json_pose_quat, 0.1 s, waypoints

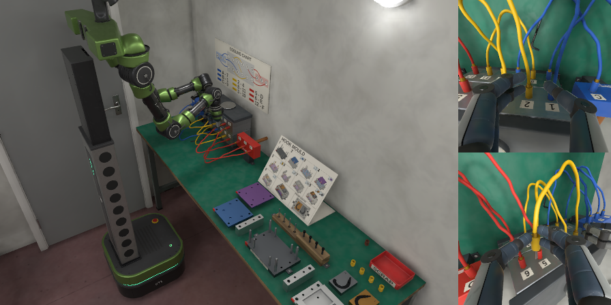R 558 -53 1032, 8 48 -87, 0 88 48, 8, tips 0 -12 145, 12 12 147, -12 14 147. L 608 142 1023, 5 -9 -99, 5 100 -9, 28, tips 0 23 145, 12 -22 146, -12 -22 146. Base. Camera -368 -1715 2150, 43 69 -57, 85 -53 -1
{"right": {"position": [0.558, -0.053, 1.032], "rotation": [0.040, 0.010, 0.968, 0.248], "gripper": 0.008, "thumb": [0.000, -0.012, 0.145], "index": [0.012, 0.012, 0.147], "middle": [-0.012, 0.014, 0.147]}, "left": {"position": [0.608, 0.142, 1.023], "rotation": [0.026, 0.022, 0.998, -0.044], "gripper": 0.028, "thumb": [0.000, 0.023, 0.145], "index": [0.012, -0.022, 0.146], "middle": [-0.012, -0.022, 0.146]}, "base": [0.000, 0.000, 0.000]}

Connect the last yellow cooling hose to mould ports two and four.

{"right": {"position": [0.558, -0.050, 1.032], "rotation": [0.039, 0.009, 0.968, 0.248], "gripper": 0.000, "thumb": [0.000, 0.009, 0.134], "index": [0.012, -0.006, 0.139], "middle": [-0.012, -0.005, 0.139]}, "left": {"position": [0.581, 0.172, 1.029], "rotation": [0.028, 0.007, 0.990, -0.136], "gripper": 0.029}, "base": [0.000, 0.001, 0.000]}
